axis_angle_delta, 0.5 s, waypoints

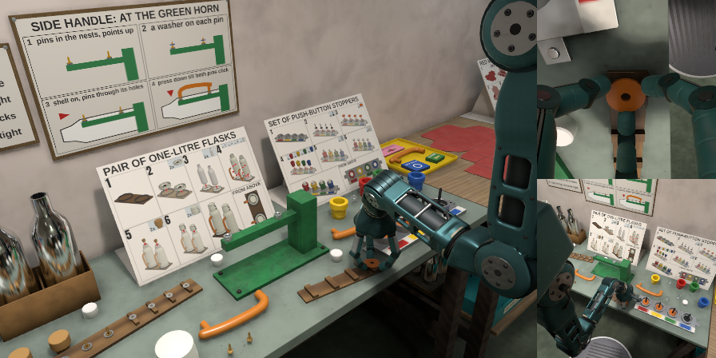R 342 -108 763, 0 0 -100, -64 77 0, 32, tips 0 -25 153, 21 12 152, -21 12 153. Base. Camera -46 627 1391, 63 -64 -44, -73 -68 -5

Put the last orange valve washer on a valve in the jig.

position: -0.1 -3.0 4.6; gripper: 1.7; thumb: 0.0 0.4 -0.1; index: -0.4 -0.2 -0.1; middle: 0.5 -0.3 -0.2
base: 0.1 0.0 0.0
